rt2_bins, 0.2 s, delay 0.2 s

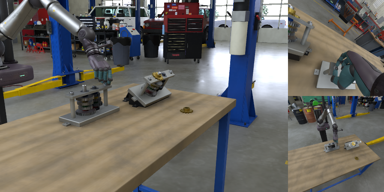R 675 147 973, -1 1 -100, 95 -31 -1, 5, tips 18 33 105, 18 61 108, 6 45 62, -10 43 56, -22 42 51. Base. Camera 1489 -741 1256, -54 80 -27, 83 56 0

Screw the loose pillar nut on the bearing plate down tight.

0 127 128 128 127 127 58 255 128 125 129 127 132 130 128 128 128 128 128 128 128 128 128 128 128 128
